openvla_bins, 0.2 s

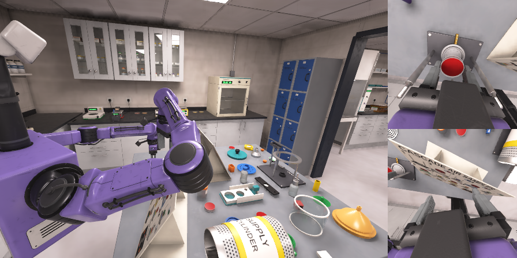R -113 89 680, -4 95 31, 59 27 -76, 94. L -261 205 1046, -4 95 31, 24 31 -92, 55. Base. Camera 646, 4 -95 -32

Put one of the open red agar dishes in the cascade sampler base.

128 128 128 128 128 128 255 127 149 135 128 128 128 138 128 128 128
